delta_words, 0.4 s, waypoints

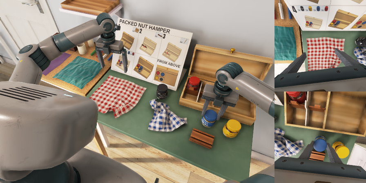R 307 715 473, 0 100 0, 91 0 -41, 55. L -162 642 753, 0 100 0, 94 0 -33, 128. Base. Camera 1569, -4 75 66, 100 5 0

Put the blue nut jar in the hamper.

R up 47 tipaway 0 close 10 L right 0 tipaway 0 B500500500
